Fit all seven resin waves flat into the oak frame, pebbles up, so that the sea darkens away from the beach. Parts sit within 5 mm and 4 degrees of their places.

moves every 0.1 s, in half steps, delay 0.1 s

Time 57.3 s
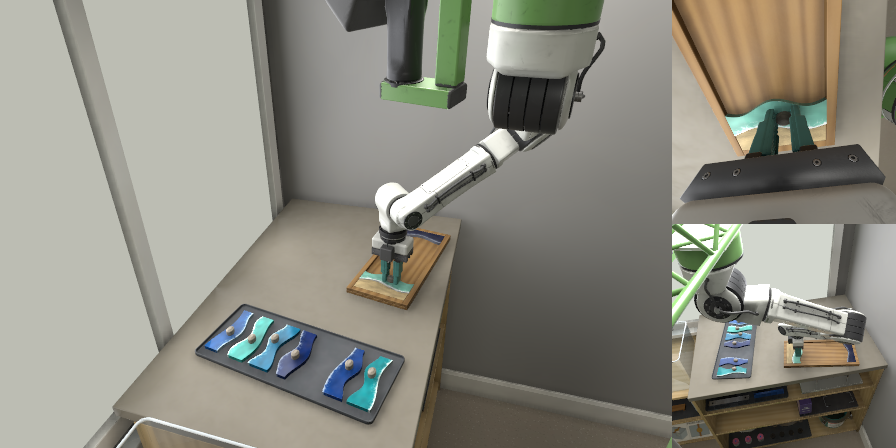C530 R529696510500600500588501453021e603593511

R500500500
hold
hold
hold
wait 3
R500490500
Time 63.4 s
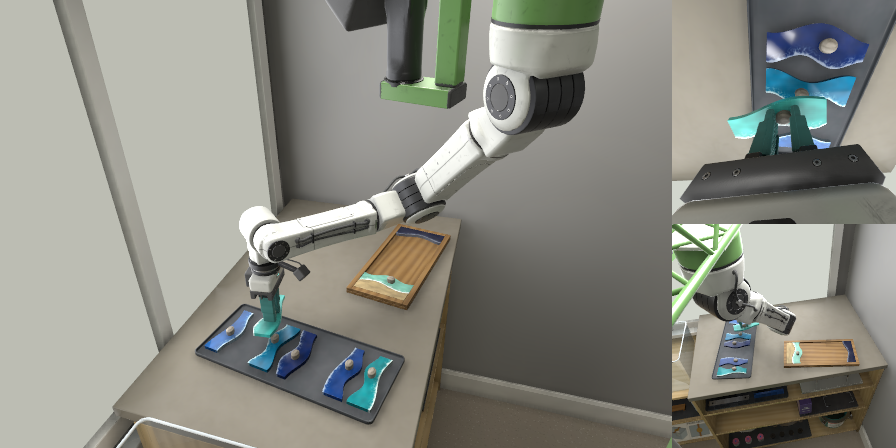C530 R459687469500600500484500401021e540623486

R585498558502462499500e586490542
R586500556502464499500e585486540
R586500559500464497500
R586500559499464498500
R585498558500464500500
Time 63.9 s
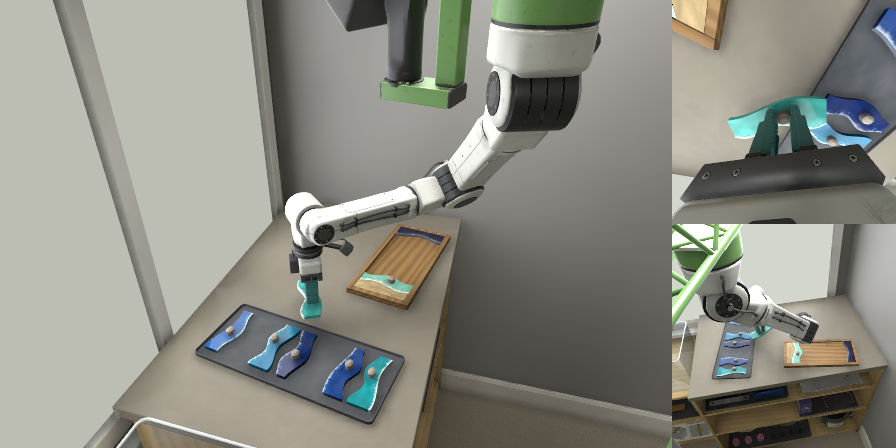C530 R481687485500600500518500402021e563620497

R586498556500464500500
R586500556499462498500
R585500558499462498500
R585498558500464500500e574446529
R586498559500464500500
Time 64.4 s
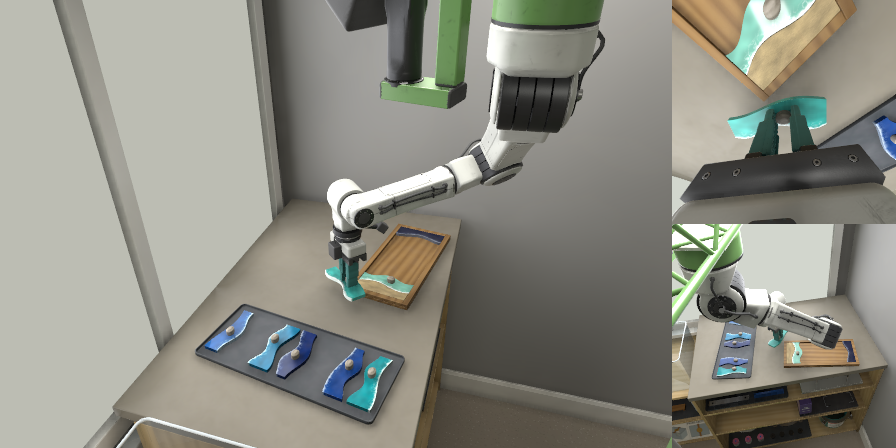C530 R504687500500600500549500413021e585611505

R586498559500464500500
R585500558500464500500
R580500551499462498500
R572502547498462497500
R559506539497466495500
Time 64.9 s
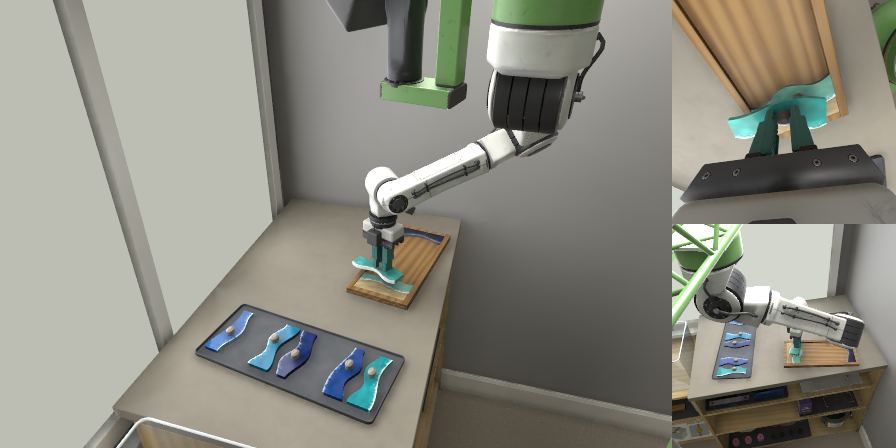C530 R526687514500600499576499435021e603596510

R545510529497470495500
R527514518498476497500
R514514510499484498500
R507512503499492498500
R503508500
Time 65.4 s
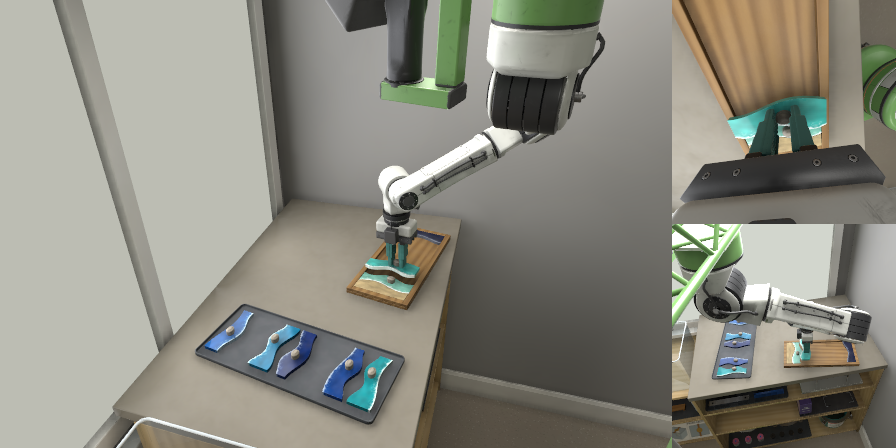C530 R534690520504600497588495453021e606589512

R500506500
hold
hold
R499500498
hold
hold
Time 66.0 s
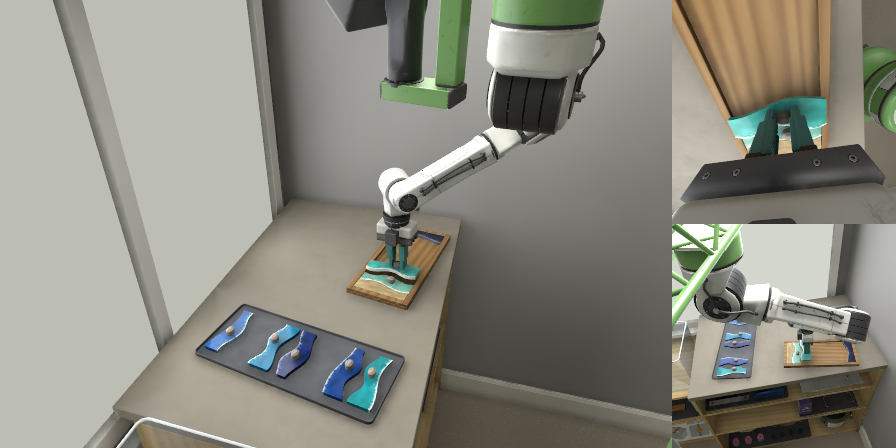C530 R534691520504600497588495453021e606590512

hold
R500504500
R499508498
R499510498
R499510498
hold
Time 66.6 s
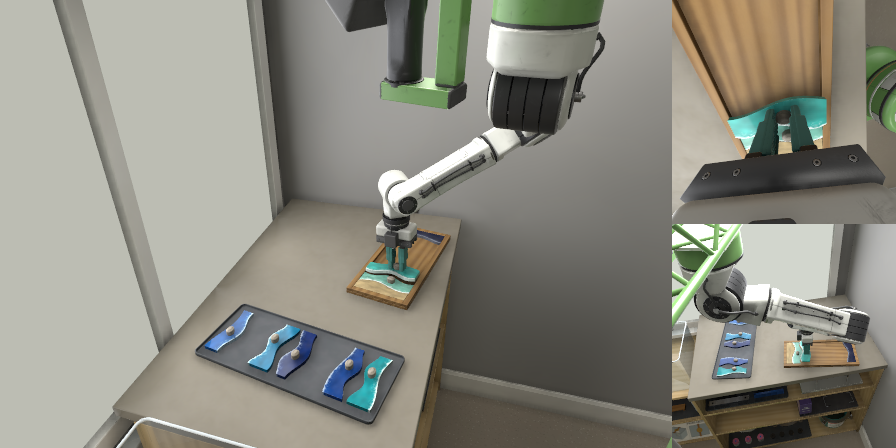C530 R534693520504600497588495453021e605591512

R498504501501500502500
R497506502502500503500
R497508500503500505500
R499508496503500508500
R499510496503500508516
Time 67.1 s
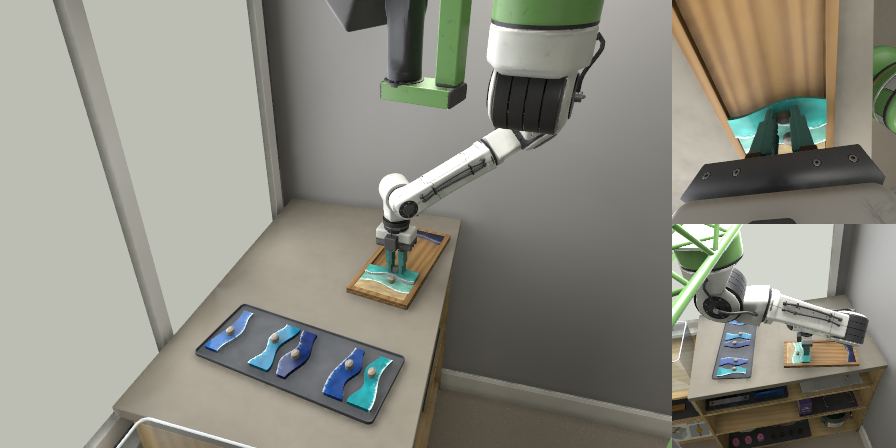C530 R534695520501600499588498453021e607593510

hold
hold
hold
hold
hold
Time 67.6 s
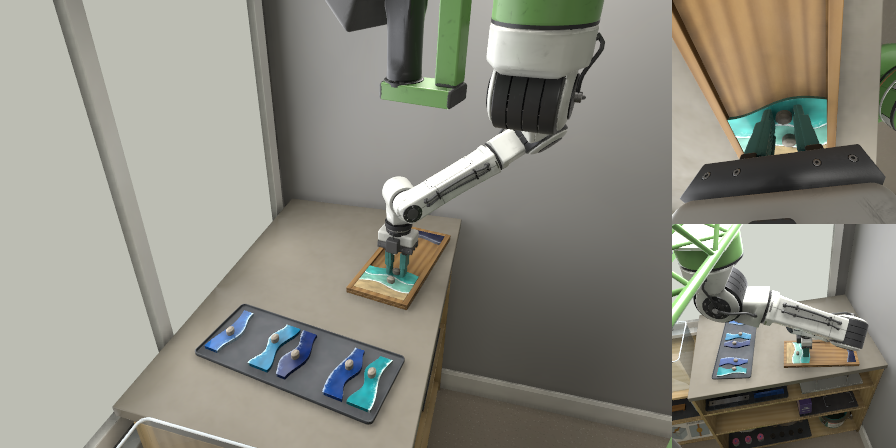C530 R534696519499600500588501453037e607594509

hold
hold
R500490500
R502480499
R500468497500504500500
R499464491500512497500
